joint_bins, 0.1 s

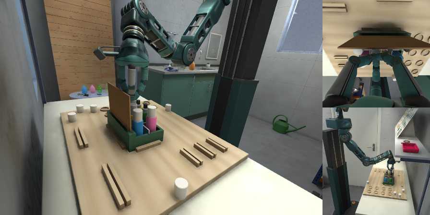R joints -28 32 88 30 -93 136, 493 277 1021, 0 -2 -100, -16 -99 2, 0, tips 0 -6 151, 5 3 152, -5 3 152. Torso joints 790. Base. Camera 536 728 1158, -27 -89 -35, -96 27 8

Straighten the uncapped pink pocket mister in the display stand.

133 126 134 132 127 125 17 128 111 139 146 139 146 109 139 147 128 128 128 128
